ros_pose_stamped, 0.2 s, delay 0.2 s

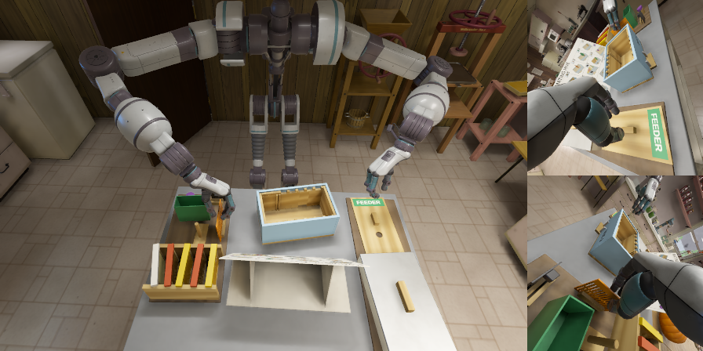R 640 -231 113, 35 -1 -94, 3 100 0, 18, tips 21 39 153, 30 77 155, 6 77 154. L 567 364 151, 22 14 -97, -47 88 2, 31, tips 21 -32 153, 30 -84 155, 6 -84 154. Base. Camera 1238 -70 954, -68 0 -73, 1 100 0
right_pose: {position: {x: 0.6401, y: -0.2312, z: 0.1126}, orientation: {x: 0.012, y: 0.984, z: -0.002, w: 0.177}}
right_gripper: {position: 0.0178}
right_thumb: {thumb_x: 0.0215, thumb_y: 0.0392, thumb_z: 0.1532}
right_index: {index_x: 0.0296, index_y: 0.0773, index_z: 0.1547}
right_middle: {middle_x: 0.0059, middle_y: 0.0773, middle_z: 0.1543}
left_pose: {position: {x: 0.5671, y: 0.3639, z: 0.1511}, orientation: {x: -0.241, y: 0.961, z: 0.041, w: 0.125}}
left_gripper: {position: 0.0314}
left_thumb: {thumb_x: 0.0214, thumb_y: -0.0319, thumb_z: 0.1532}
left_index: {index_x: 0.0297, index_y: -0.0836, index_z: 0.1547}
left_middle: {middle_x: 0.0060, middle_y: -0.0838, middle_z: 0.1542}
base: {forward: 0.0000, left: 0.0000, turn_left: 0.000}

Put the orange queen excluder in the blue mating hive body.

right_pose: {position: {x: 0.6399, y: -0.2308, z: 0.1090}, orientation: {x: 0.013, y: 0.984, z: -0.001, w: 0.177}}
right_gripper: {position: 0.0153}
right_thumb: {thumb_x: 0.0216, thumb_y: 0.0421, thumb_z: 0.1532}
right_index: {index_x: 0.0301, index_y: 0.0753, index_z: 0.1547}
right_middle: {middle_x: 0.0060, middle_y: 0.0749, middle_z: 0.1543}
left_pose: {position: {x: 0.5672, y: 0.3640, z: 0.1509}, orientation: {x: -0.241, y: 0.961, z: 0.041, w: 0.125}}
left_gripper: {position: 0.0310}
left_thumb: {thumb_x: 0.0218, thumb_y: -0.0324, thumb_z: 0.1528}
left_index: {index_x: 0.0296, index_y: -0.0834, index_z: 0.1548}
left_middle: {middle_x: 0.0060, middle_y: -0.0840, middle_z: 0.1543}
